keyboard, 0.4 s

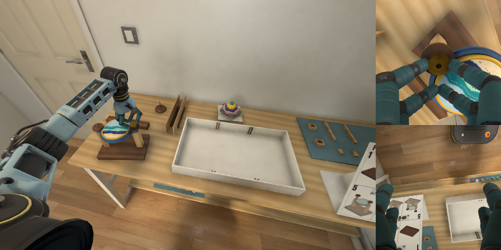R 426 311 35, 0 100 0, -94 0 34, 112, tips 19 -66 131, 19 66 131, -19 66 131, -19 -66 131. L -258 503 506, 0 100 0, -70 0 -72, 21, tips 18 19 130, 19 -18 130, -19 -6 126, -19 7 126. Base. Head 20 46. Camera 682, 0 72 70, 100 0 0

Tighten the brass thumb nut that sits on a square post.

L> d15 w5 e47 x15 thumb 0 -1 -1 index 0 2 0
